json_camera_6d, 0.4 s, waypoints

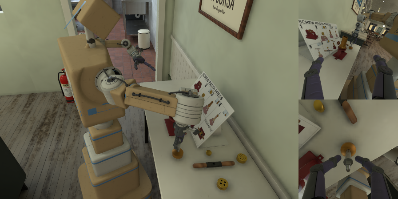R 155 229 997, 0 80 60, -53 51 -68, 35, tips 0 -27 146, 0 25 147. L -26 -213 1330, 44 67 -60, -82 2 -58, 126, tips 0 75 146, 0 -74 147. Base. Camera 886, 0 -80 -60
{"right": {"position": [0.155, 0.229, 0.997], "rotation": [0.850, 0.316, -0.421, -0.527, 0.512, -0.679], "gripper": 0.035, "thumb": [0.000, -0.027, 0.146], "index": [0.000, 0.025, 0.147]}, "left": {"position": [-0.026, -0.213, 1.330], "rotation": [0.376, -0.740, -0.558, -0.816, 0.022, -0.578], "gripper": 0.126, "thumb": [0.000, 0.075, 0.146], "index": [0.000, -0.074, 0.147]}, "base": [0.000, 0.000, 0.000]}

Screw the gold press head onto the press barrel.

{"right": {"position": [0.155, 0.229, 0.997], "rotation": [0.850, 0.317, -0.421, -0.527, 0.512, -0.678], "gripper": 0.017, "thumb": [0.000, -0.016, 0.146], "index": [0.000, 0.017, 0.147]}, "left": {"position": [-0.026, -0.213, 1.330], "rotation": [0.375, -0.740, -0.558, -0.816, 0.023, -0.578], "gripper": 0.126, "thumb": [0.000, 0.075, 0.146], "index": [0.000, -0.074, 0.147]}, "base": [0.000, 0.000, 0.000]}
